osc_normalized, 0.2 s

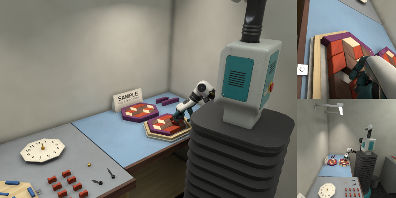R 319 -178 45, 0 0 -100, 71 70 0, 29, tips 16 17 107, 16 78 107, 7 44 74, -10 40 63, -21 39 59. Base. Camera -268 973 730, 53 -75 -39, -81 -59 2

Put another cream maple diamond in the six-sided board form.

[-0.053, -0.102, 0.047, 0.001, 0.000, -0.270, 0.39, 0.000, 0.000, 0.000, 0.000, 0.000, 0.000, 0.000, 0.000, 0.000, 0.001, 0.000, 0.008, 0.000, 0.000, 0.000, 0.000, 0.000, 0.000]
